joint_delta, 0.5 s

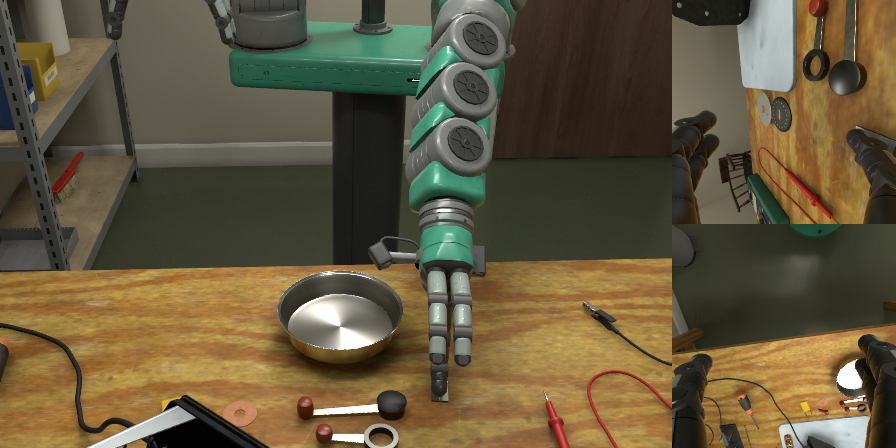R joints -16 12 9 12 -15 32 -91, 668 -192 1066, 0 0 -100, -9 100 0, 126, tips 0 -75 146, 12 74 147, -12 74 147. L joints 31 24 -26 10 -43 5 67, 990 178 832, 83 4 -55, -55 -2 -83, 117, tips 0 66 146, 12 -68 147, -12 -68 147. Camera 1537 147 1333, -84 -12 -52, -14 99 0

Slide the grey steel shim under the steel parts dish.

R500500500500500500500500 L567466429523484481651506t500505498i500500500m500500500
